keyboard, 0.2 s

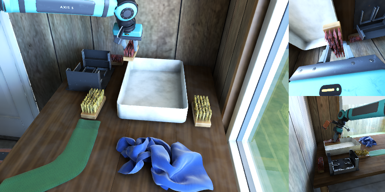R -50 422 933, 7 90 43, -99 1 14, 37. Base. Camera 587, 2 59 81, 100 -3 0

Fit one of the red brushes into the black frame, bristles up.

> a46 r3 s8 q1 x10
